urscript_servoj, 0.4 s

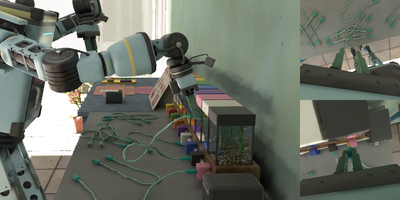R joints 83 49 -55 69 65 -85 14, 621 -439 1044, 34 0 -94, 0 -100 0, 12. L joints 126 46 -80 141 109 -89 70, 278 144 1173, 19 -9 -98, -45 -89 0, 30. Torso joints 497. Base. Camera 420 -1527 1294, 6 98 -19, 100 -6 1
servoj([1.4482, 0.8471, -0.9516, 1.2096, 1.1398, -1.4798, 0.2464]) # right
rq_move(227) # right
servoj([2.1957, 0.7999, -1.4039, 2.4618, 1.9010, -1.5597, 1.2303]) # left
rq_move(185) # left
set_torso([0.497])
set_base([0.000, 0.000, 0.0000])

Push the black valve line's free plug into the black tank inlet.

servoj([1.4659, 0.8206, -0.9508, 1.1317, 1.1319, -1.4615, 0.1964]) # right
rq_move(255) # right
